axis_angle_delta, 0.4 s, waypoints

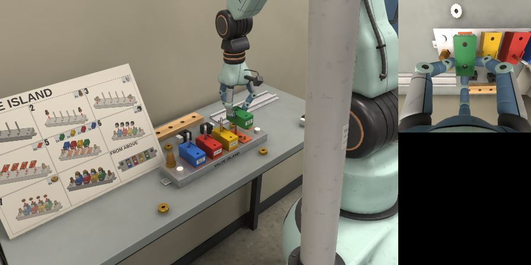R 366 -59 116, -5 -1 -100, 51 86 -3, 35, tips 0 -26 146, 24 14 146, -20 12 145. Base. Camera -241 555 586, 66 -52 -54, -63 -77 -3

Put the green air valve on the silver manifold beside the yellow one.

position: -0.1 0.0 -3.2; gripper: 2.0; thumb: 0.0 1.2 -0.5; index: -1.3 -1.2 -0.7; middle: 0.6 -0.4 -0.3
base: 0.0 0.0 0.0
